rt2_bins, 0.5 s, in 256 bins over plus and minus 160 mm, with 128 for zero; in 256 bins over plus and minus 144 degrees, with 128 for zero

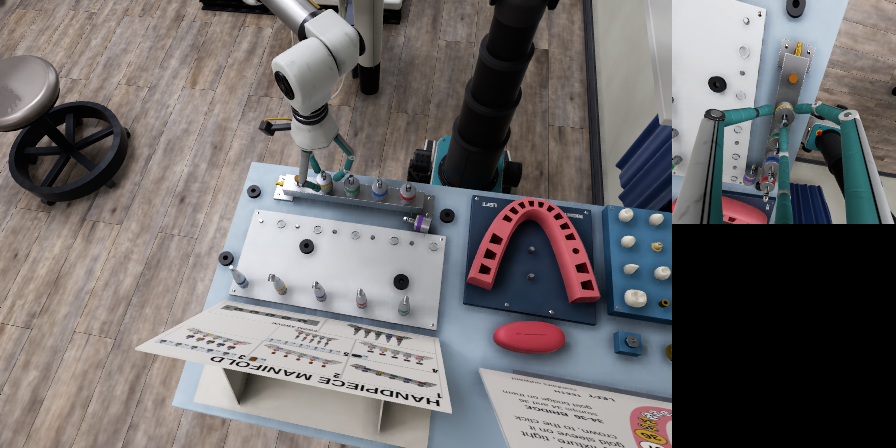R 424 -344 65, 0 0 -100, -96 28 0, 36, tips 0 -24 199, 21 12 199, -21 12 200. Base. Camera 905 -147 868, -42 -17 -89, -22 97 -8

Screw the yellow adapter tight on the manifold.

0 128 128 123 128 128 159 221 128 133 128 123 126 128 134 125 128 128 128 128
